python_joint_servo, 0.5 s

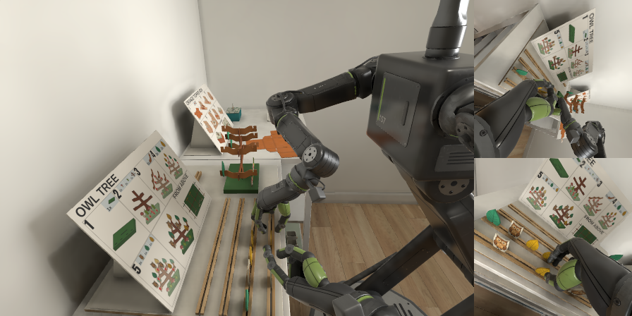R joints 76 -2 -100 100 -143 97 -71, 412 103 74, 5 -1 -100, 100 -8 6, 20, tips 15 29 124, 23 64 125, 6 64 125, -10 40 66, -21 39 59. L joints -27 61 18 107 140 -55 42, 374 286 202, 0 -98 21, -78 14 61, 0, tips 33 -78 95, 29 -110 121, 5 -40 64, -10 -37 58, -22 -37 55. Torso joints 444. Base. Camera 451 655 554, 6 -89 -44, -100 -3 -7
right.servo_j([1.333, -0.029, -1.749, 1.751, -2.501, 1.685, -1.245])
right.gripper.move(0.020)
right.move_thumb(0.015, 0.029, 0.124)
right.move_index(0.023, 0.064, 0.125)
right.move_middle(0.006, 0.064, 0.125)
right.move_ring(-0.010, 0.040, 0.066)
right.move_little(-0.021, 0.039, 0.059)
left.servo_j([-0.464, 1.060, 0.311, 1.861, 2.449, -0.966, 0.742])
left.gripper.move(0.000)
left.move_thumb(0.033, -0.078, 0.095)
left.move_index(0.029, -0.110, 0.121)
left.move_middle(0.005, -0.040, 0.064)
left.move_ring(-0.010, -0.037, 0.058)
left.move_little(-0.022, -0.037, 0.055)
torso.move(0.444)
base.move(0.000, 0.000, 0.000)

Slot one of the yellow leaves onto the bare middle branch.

right.servo_j([1.267, -0.029, -1.768, 1.714, -2.570, 1.663, -1.244])
right.move_middle(0.007, 0.064, 0.125)
right.move_little(-0.021, 0.039, 0.060)
left.servo_j([-0.464, 1.061, 0.312, 1.862, 2.449, -0.966, 0.742])
left.move_thumb(0.033, -0.079, 0.095)
left.move_index(0.029, -0.109, 0.121)
left.move_ring(-0.010, -0.038, 0.059)
left.move_little(-0.022, -0.038, 0.055)
